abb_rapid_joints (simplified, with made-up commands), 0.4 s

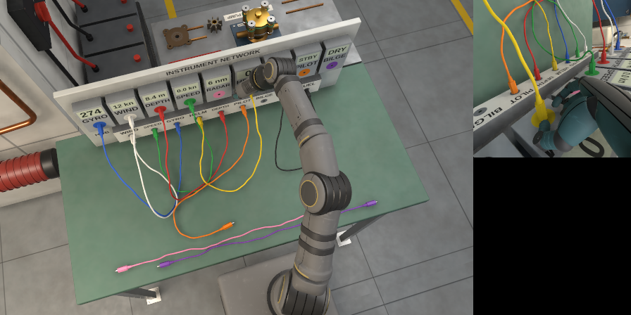R joints 32 45 39 60 -2 59 -117, 646 -51 195, 57 -26 -78, -5 94 -34, 15, tips 16 20 91, 15 59 91, 6 37 57. Torso joints 579. Base. Camera 70 149 1181, 35 -10 -93, -29 -96 -1
MoveAbsJ [32.1,44.6,39.0,59.7,-1.9,58.6,-117.0], v10, fine, tool0;
g_MoveTo 15.5;
Set_thumb [15.6,20.1,90.7];
Set_index [14.9,59.1,90.8];
Set_middle [5.6,37.2,56.8];
Set_torso [579.1];
Set_base [0.0,0.0,0.0];

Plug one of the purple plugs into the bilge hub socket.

MoveAbsJ [31.4,42.6,39.2,58.7,-1.7,60.9,-115.3], v60, fine, tool0;
g_MoveTo 13.6;
Set_thumb [14.3,21.1,90.5];
Set_index [14.2,58.6,91.3];
Set_middle [5.6,36.7,61.2];
Set_base [-0.1,0.1,0.0];
